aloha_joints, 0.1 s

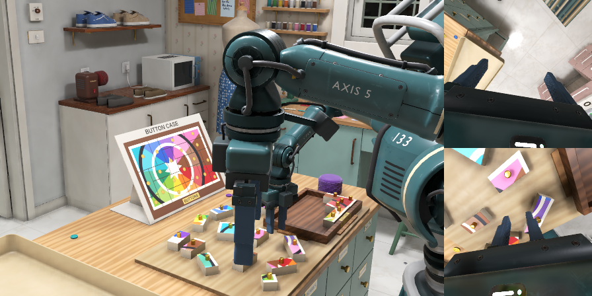R joints 96 64 -118 123 -101 70 106, 354 -271 949, -1 -1 -100, -72 -69 1, 30. L joints -4 122 19 91 123 -101 11, 372 451 1290, 0 0 -100, 0 100 0, 110. Torso joints 487. Base. Camera 328 1016 1569, 13 -95 -30, -99 -15 2
[-0.075, 2.129, 0.326, 1.585, 2.141, -1.765, 0.187, 1.00, 1.668, 1.124, -2.064, 2.147, -1.756, 1.223, 1.853, 0.28, 0.487, 0.000, 0.000, 0.000]

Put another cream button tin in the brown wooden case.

[-0.073, 2.127, 0.325, 1.586, 2.141, -1.764, 0.188, 1.00, 1.644, 0.914, -2.018, 2.012, -1.702, 1.208, 1.882, 0.28, 0.487, 0.000, 0.000, 0.000]
